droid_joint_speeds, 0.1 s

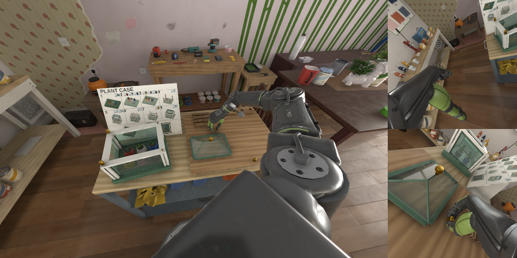R joints 70 69 -103 56 145 -62 -104, 428 -497 26, 0 0 -100, 39 92 0, 7, tips 15 36 124, 24 58 125, 6 58 125, -9 40 61, -21 39 55. L joints 69 124 -49 132 105 -63 15, 278 424 345, 0 0 -100, -100 0 0, 96, tips 15 12 123, 21 -106 124, 4 -106 125, -13 -107 122, -28 -104 102. Torso joints 457. Base. Head -39 48. Camera 82 -50 625, 53 -42 -74, -63 -78 0

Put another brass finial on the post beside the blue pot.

[0.37, 0.34, 0.03, 0.71, -0.41, 0.10, 0.63, 1.00, 0.000, 0.000, 0.000, 0.000, 0.000, 0.000, 0.000, 0.000, 0.000, 0.000, 0.000, 0.000, 0.000, 0.000, 0.000, 0.00, 0.00, 0.00, 0.00, 0.00, 0.00, 0.00, 0.00, 0.000, 0.000, 0.000, 0.000, 0.000, 0.000, 0.000, 0.000, 0.000, 0.000, 0.000, 0.000, 0.000, 0.000, 0.000, 0.000, 0.000, 0.000, 0.00, 0.00, 0.00]
